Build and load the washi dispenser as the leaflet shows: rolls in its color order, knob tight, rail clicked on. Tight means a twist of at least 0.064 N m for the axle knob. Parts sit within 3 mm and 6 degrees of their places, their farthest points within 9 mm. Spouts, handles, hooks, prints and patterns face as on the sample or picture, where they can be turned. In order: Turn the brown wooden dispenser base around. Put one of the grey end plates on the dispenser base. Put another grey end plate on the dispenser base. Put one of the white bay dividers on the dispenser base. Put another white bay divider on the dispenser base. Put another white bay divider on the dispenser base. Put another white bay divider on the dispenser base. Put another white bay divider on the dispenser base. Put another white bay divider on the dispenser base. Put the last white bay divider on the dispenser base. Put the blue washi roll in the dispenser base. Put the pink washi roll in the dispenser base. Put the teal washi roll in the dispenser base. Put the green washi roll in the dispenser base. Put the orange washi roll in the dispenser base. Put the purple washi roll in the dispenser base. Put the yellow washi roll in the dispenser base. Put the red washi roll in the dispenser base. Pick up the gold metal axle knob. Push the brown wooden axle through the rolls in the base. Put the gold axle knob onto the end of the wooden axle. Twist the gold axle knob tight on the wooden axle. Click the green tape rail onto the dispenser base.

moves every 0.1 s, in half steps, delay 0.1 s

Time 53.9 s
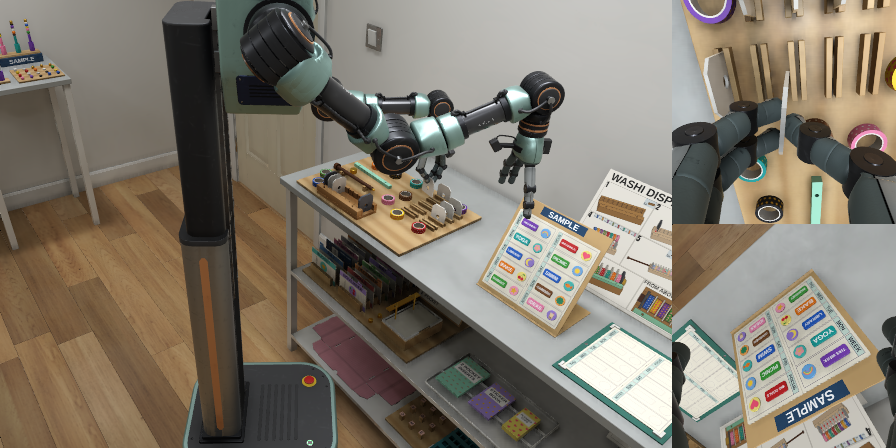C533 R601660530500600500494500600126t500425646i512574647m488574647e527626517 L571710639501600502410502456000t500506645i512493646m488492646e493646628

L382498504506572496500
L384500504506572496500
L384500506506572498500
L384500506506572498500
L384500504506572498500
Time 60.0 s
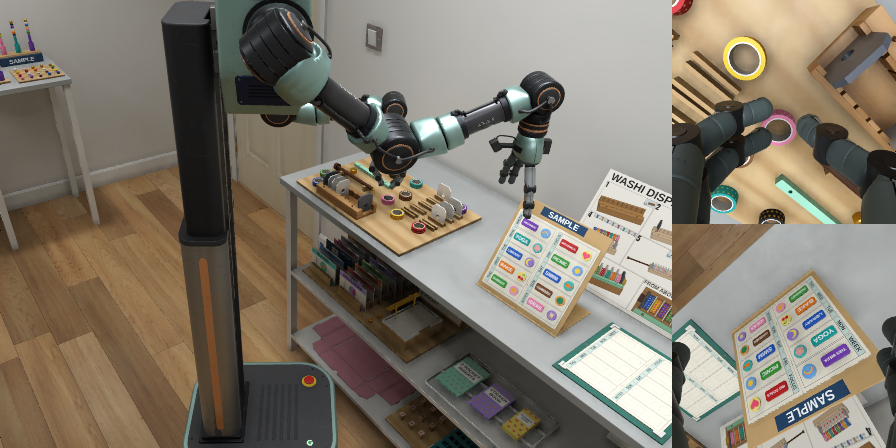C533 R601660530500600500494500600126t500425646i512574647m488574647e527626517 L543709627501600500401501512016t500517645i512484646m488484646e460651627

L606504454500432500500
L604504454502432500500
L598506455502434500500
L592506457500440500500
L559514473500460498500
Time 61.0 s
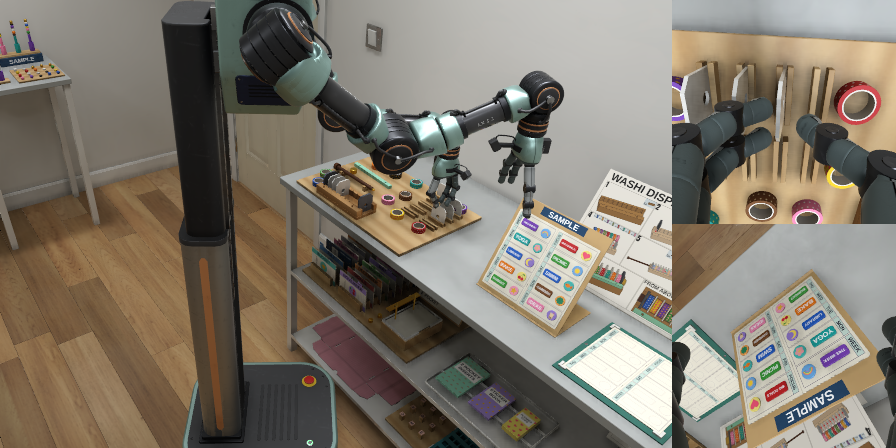C533 R601660530500600500494500600126t500425646i512574647m488574647e526627517 L578715612500600500421500439016t500517645i512484646m488484646e499646609

L498518504t500496500i500503500m500504500
L498532506i500504500
L498522504t500495500m500504500
L498506500t500495500i500504500m500505500
Lt500496500i500504500
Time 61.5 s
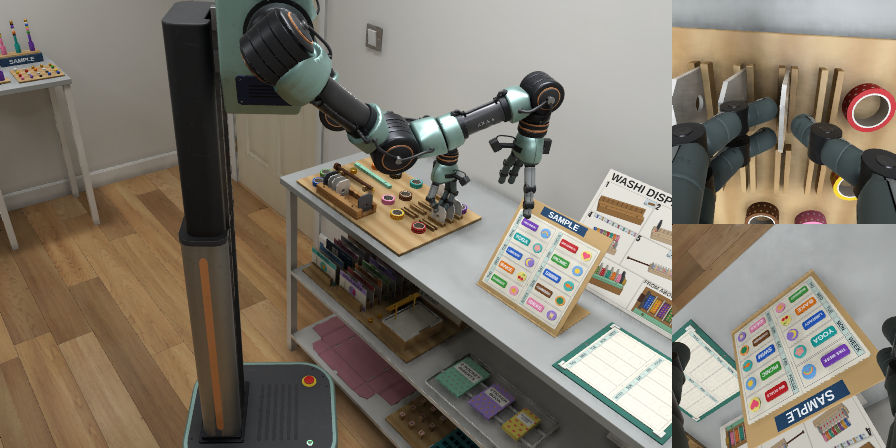C533 R601660530500600500494500600126t500425646i512574647m488574647e527626517 L578720613500600500421500439008t500513645i512488646m488488646e499646609

L498498498t500496500i500504500m500505500
Lt500495500i500504500m500505500
Lt500498500i500504500m500505500
Lt500499500i500500501m500501500
L498494500t500490495i500507497m500508496
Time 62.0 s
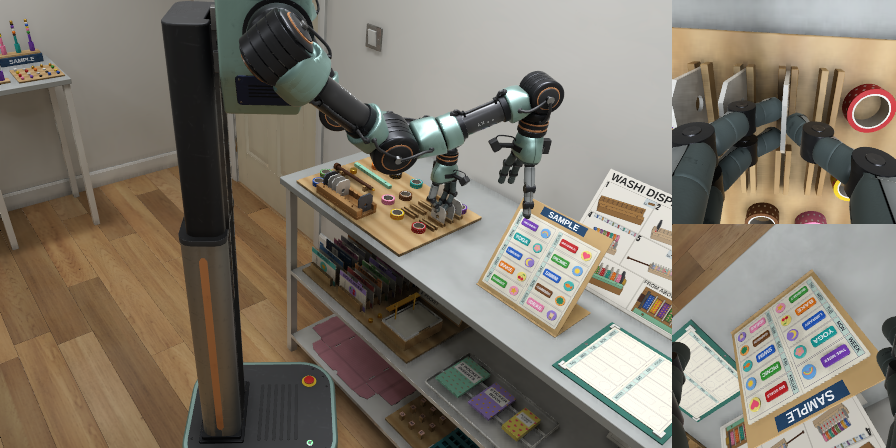C533 R601660530500600500494500600126t500425646i512574647m488574647e527626517 L578720613500600500421500439000t500509646i512492647m488492647e499646609

L498478500t500481489i500514493m500514492
L492456500500504500500t500474484i500519489m500520489
L472432508502516500500t500476485
L449422517502532500500
L418440531504552498500i500518491
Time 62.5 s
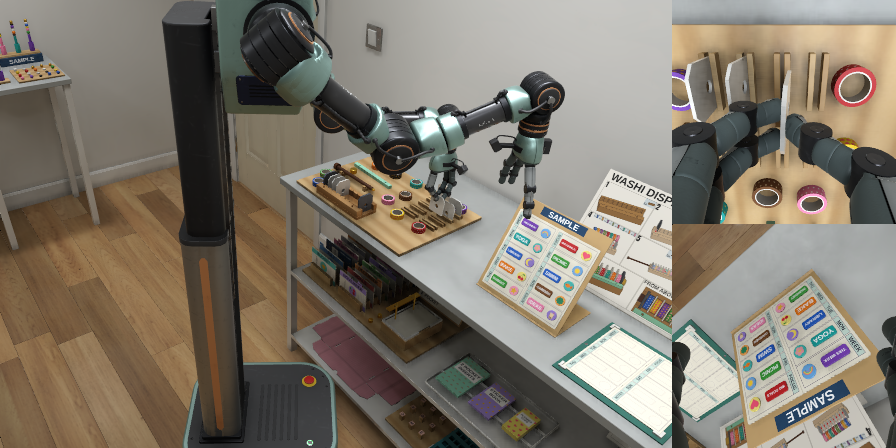C533 R602660530500600500494500600126t500425646i512574647m488574647e527626517 L575709614501600501416501446000t500507644i512493646m488493646e496647609

L394472540506568496500t500477486
L382492545508576498500
L382498547508578498500
L384500544506578498500
L384500544506578498500
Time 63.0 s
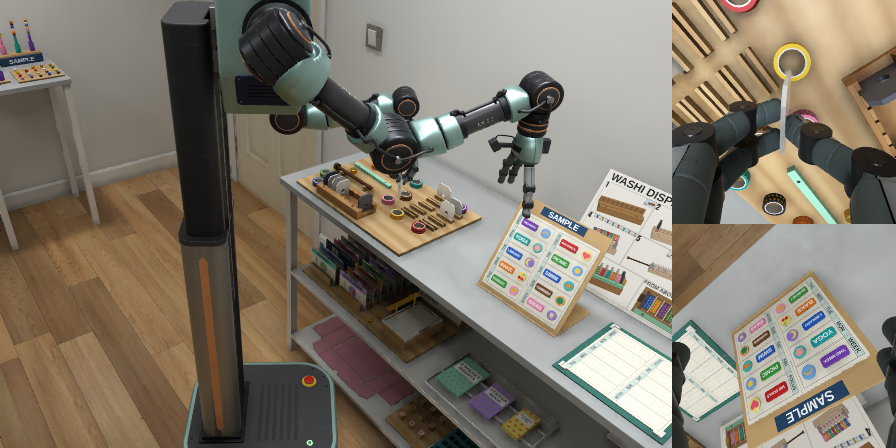C533 R601660530500600500494500600126t500425646i512574647m488574647e527626517 L546703625506600505401506509000t500507644i512493646m488493646e467653618

L386500544506576496500
L386500544506576496500
L394510540506570498500
L408520533506560498500
L441532521504540500500
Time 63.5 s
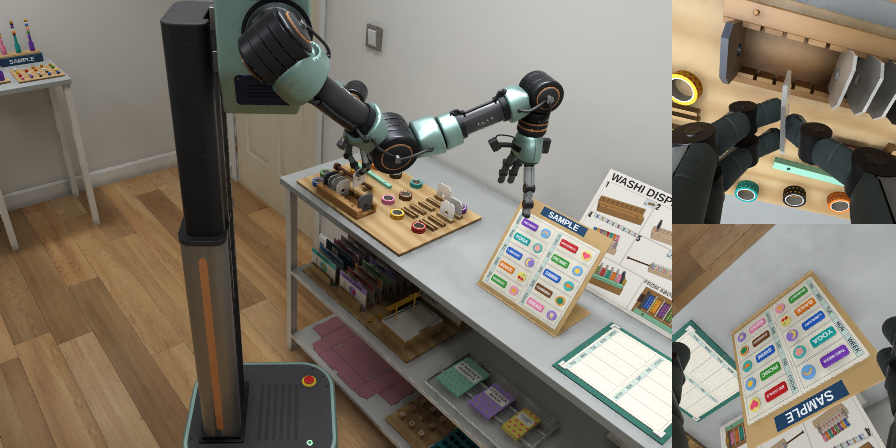C533 R601660530500600500494500600126t500425646i512574647m488574647e527626517 L516705636512599504429506571000t500507644i512493646m488493646e434638645

L476536507500516500500
L494524498
hold
L498500498
hold
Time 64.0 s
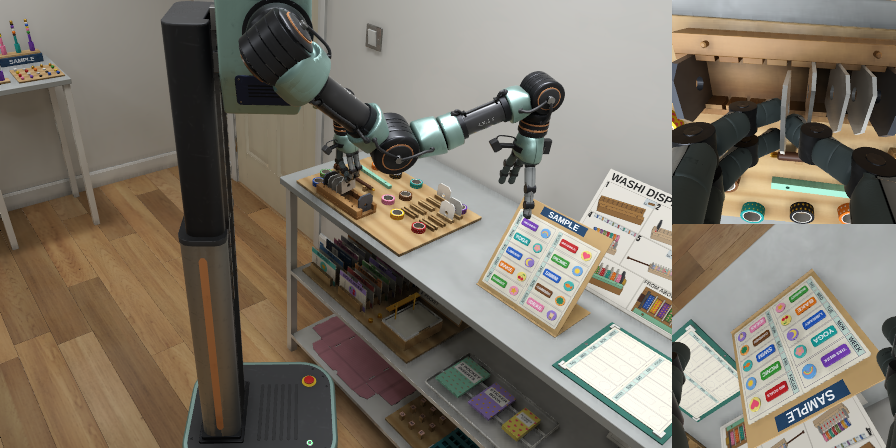C533 R602660530500600500495500600126t500425646i512574647m488574647e527626517 L511711638513599503439506579000t500507644i512493646m488493646e428632649

hold
L498504502498502498500
L498510502496504496500
L496508500
L494502496
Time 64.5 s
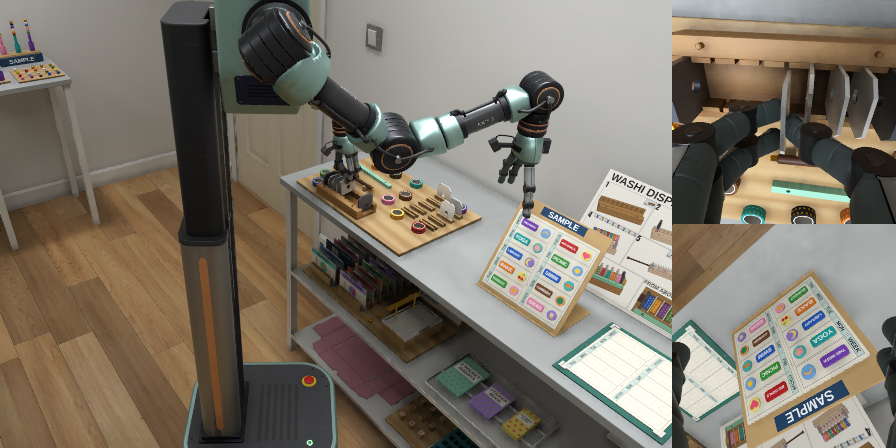C533 R601660530500600500494500600126t500425646i512574647m488574647e527626517 L511712639514599501440508580000t500507644i512493646m488493646e428631651

L496498494
L498498492
L500498494
L500498494
L500498492
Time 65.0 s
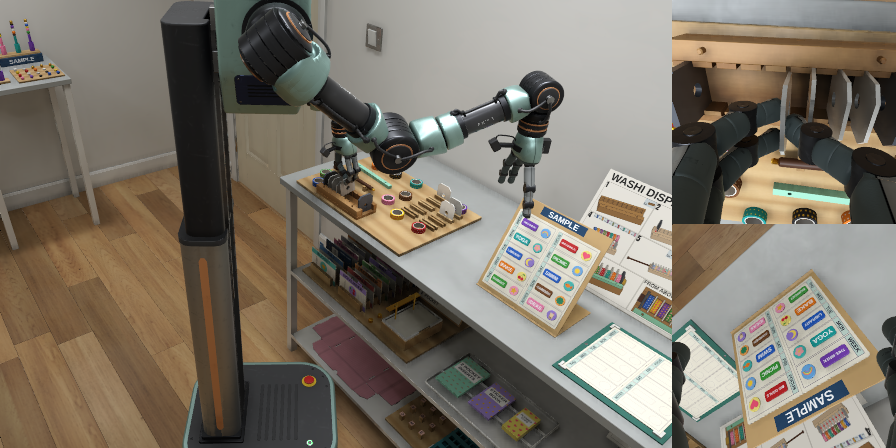C533 R601660530500600500494500600126t500425646i512574647m488574647e527626517 L511713638515599501440508580000t500507644i512493646m488493646e427632649

hold
L498498496498500502500
L496498498496498504500
L498498498496500504500
L500500500496502504500t500477487i500519490
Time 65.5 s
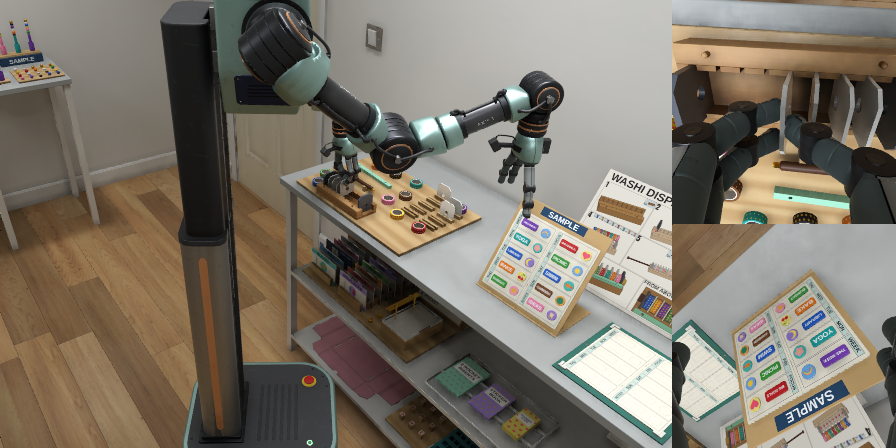C533 R601660530500600500494500600126t500425646i512574647m488574647e527626517 L511713637513599499440508579000t500507644i512493646m488493646e428632649

L500500500496498504500
L498500500498494504500
L498498498500500502500
L500498498498506502500
L498500498498502502500
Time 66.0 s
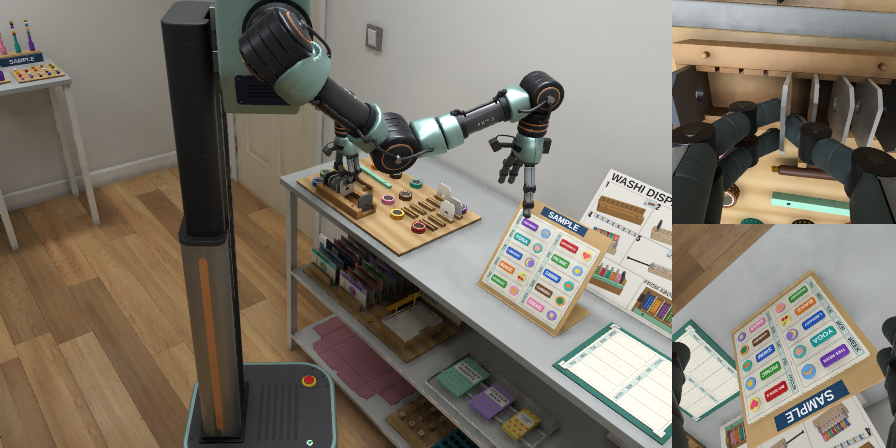C533 R601660530500600500494500600126t500425646i512574647m488574647e527626517 L511713637510599497439508579000t500507644i512493646m488493646e429633650

L498500500498496502500
L500500500496498504500
L502502502496502504500
L500500502498504504500
hold
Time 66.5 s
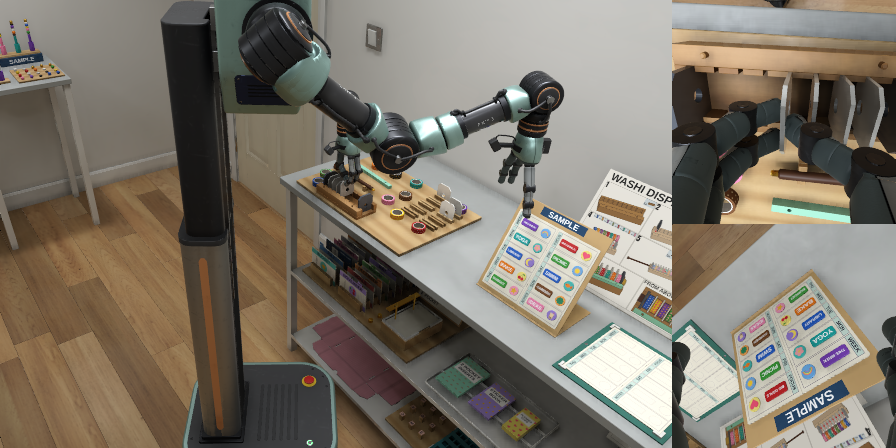C533 R601660530500600500494500600126t500425646i512574647m488574647e527626517 L511714638506600494439509579000t500507644i512493646m488493646e432633651

L498498498500500500500
hold
L498500498t500483491i500515493m500515493
L500510498502500502500t500494497i500505498m500505498
L502518496502500504500t500501500i500499500m500499500
L502514496502500504500t500502500i500498500m500498500
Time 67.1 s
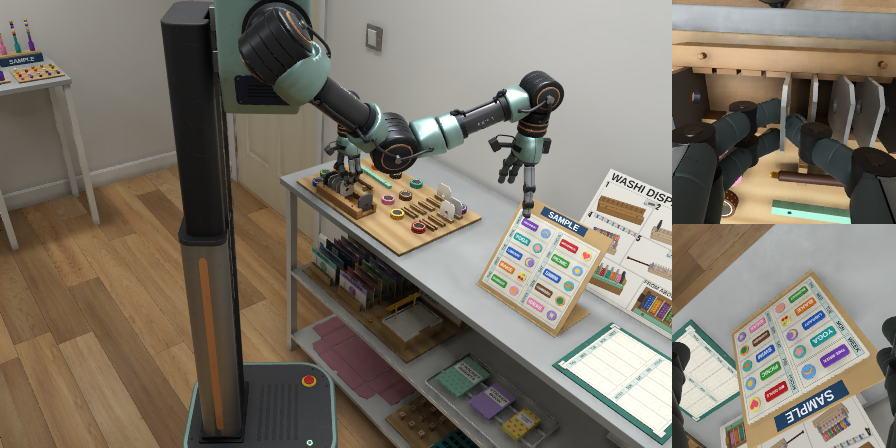C533 R601660530500600500494500600126t500425646i512574647m488574647e527626517 L511715638505600494440508579000t500507645i512493646m488493646e432634650

L500504498t500503500i500497500m500497500
hold
hold
Lt500503500
hold
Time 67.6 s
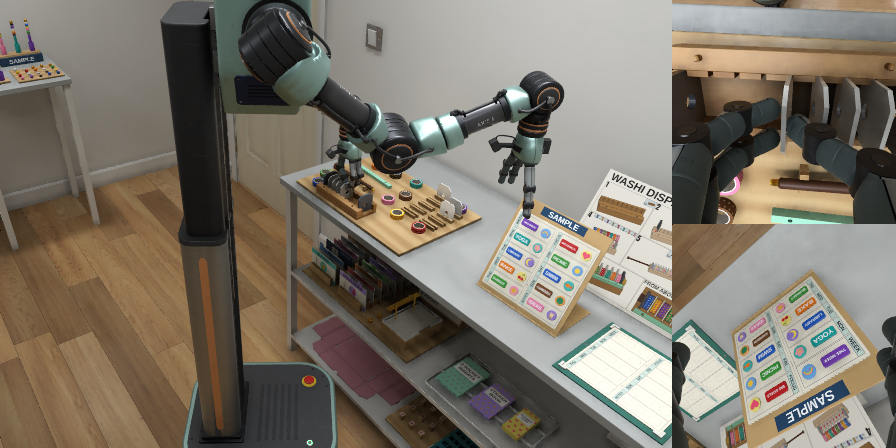C533 R601660530500600500494500600126t500425646i512574647m488574647e527626517 L512717637503600495440506580002t500509644i512489646m488490646e433637647

L498498500t500507501i500497500m500496500
L498480498t500509502i500496500m500495500
L506462496500494500500t500510502i500496500
L539458488500474500500t500506501i500497500m500497500
L575468478500454502500t500501500
